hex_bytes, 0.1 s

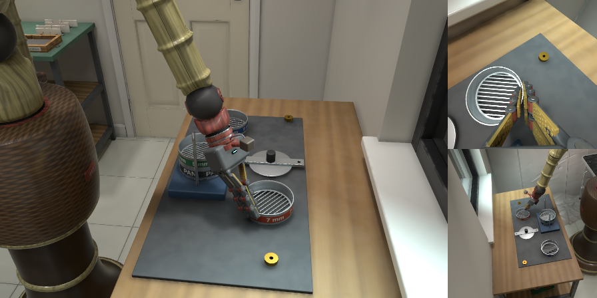R 49 658 701, 37 87 -33, -66 0 -75, 2. Base. Camera 709, -1 57 82, 100 3 0

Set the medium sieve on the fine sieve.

84C806708800800800FFF800800800
